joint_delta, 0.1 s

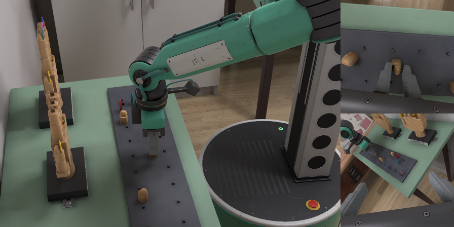R joints 89 44 -74 134 -104 50 -125, 457 8 261, 31 77 -55, 75 -56 -36, 110. L joints -35 115 11 112 101 -59 28, 477 476 34, 0 0 -100, 1 100 0, 20. Torso joints 548. Base. Camera 515 1314 787, -7 -78 -62, -100 9 0

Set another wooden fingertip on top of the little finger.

L498500501499501501500480
